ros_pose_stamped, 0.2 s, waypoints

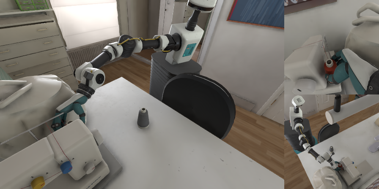R 508 -849 169, 76 -11 -64, -5 -99 11, 40, tips 15 16 124, 21 69 126, 4 74 125, -13 71 121, -28 88 110. Camera 850 -737 564, -69 33 -65, 42 91 1
pose: {position: {x: 0.5083, y: -0.8487, z: 0.1695}, orientation: {x: 0.906, y: -0.001, z: 0.418, w: 0.060}}
gripper: {position: 0.0402}
thumb: {thumb_x: 0.0145, thumb_y: 0.0160, thumb_z: 0.1241}
index: {index_x: 0.0211, index_y: 0.0688, index_z: 0.1255}
middle: {middle_x: 0.0044, middle_y: 0.0735, middle_z: 0.1247}
ring: {ring_x: -0.0127, ring_y: 0.0707, ring_z: 0.1210}
little: {little_x: -0.0276, little_y: 0.0881, little_z: 0.1096}

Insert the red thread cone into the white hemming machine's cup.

pose: {position: {x: 0.5103, y: -0.8471, z: 0.1620}, orientation: {x: 0.911, y: -0.006, z: 0.410, w: 0.049}}
gripper: {position: 0.0256}
thumb: {thumb_x: 0.0186, thumb_y: 0.0470, thumb_z: 0.1161}
index: {index_x: 0.0200, index_y: 0.0491, index_z: 0.1195}
middle: {middle_x: 0.0043, middle_y: 0.0635, middle_z: 0.1217}
ring: {ring_x: -0.0124, ring_y: 0.0665, ring_z: 0.1203}
little: {little_x: -0.0276, little_y: 0.0891, little_z: 0.1096}
